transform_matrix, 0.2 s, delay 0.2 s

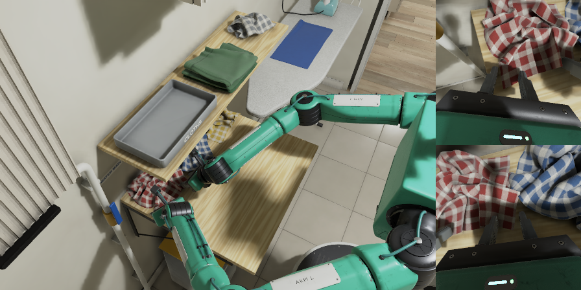R 754 135 20, 65 -2 -76, -4 -100 0, 40. L 764 282 20, 58 -26 -77, -42 -91 0, 40. Base. Camera 285 716 1110, 32 -55 -77, -87 -50 -1
right matrix: 0.762 -0.037 0.646 0.754 -0.030 -0.999 -0.021 0.135 0.647 -0.003 -0.763 0.020; gripper: 0.040
left matrix: 0.696 -0.419 0.583 0.764 -0.325 -0.908 -0.265 0.282 0.640 -0.005 -0.768 0.020; gripper: 0.040
base: 0.000 0.000 0.000

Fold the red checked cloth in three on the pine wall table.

right matrix: 0.762 -0.037 0.646 0.756 -0.030 -0.999 -0.021 0.135 0.647 -0.003 -0.763 0.017
left matrix: 0.697 -0.419 0.583 0.766 -0.325 -0.908 -0.264 0.281 0.640 -0.005 -0.769 0.017
